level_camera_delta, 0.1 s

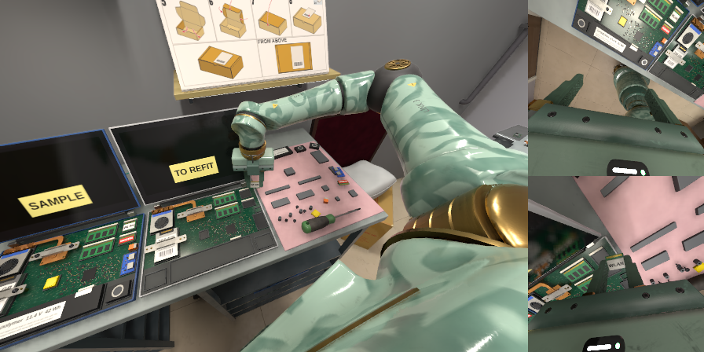R -29 414 370, 0 100 0, 100 0 2, 29. L -415 206 9, 0 100 0, 81 0 59, 110. Base. Head -36 46. Camera 478, 0 72 69, 100 0 0

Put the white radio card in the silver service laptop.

R474513497500469500489 L500500500 B500500500 E501500
